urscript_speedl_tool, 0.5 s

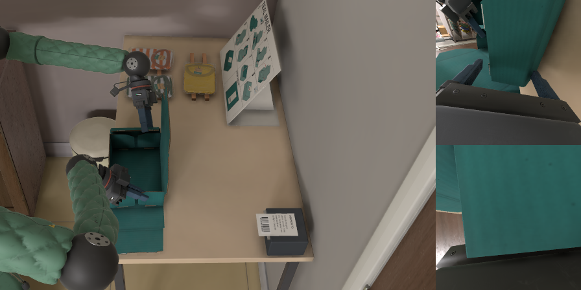R -119 1266 919, 81 58 4, -5 0 100, 2. L -128 1211 1148, 22 66 -72, 8 72 69, 104. Camera 2097, 6 74 67, 100 -8 0

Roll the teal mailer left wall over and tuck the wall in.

speedl(in_tool([0.000, 0.001, 0.000, 0.00, 0.00, 0.00]), a=5) # right
rq_move(255) # right
speedl(in_tool([0.009, 0.016, 0.013, -0.16, -0.01, -0.01]), a=5) # left
rq_move(106) # left
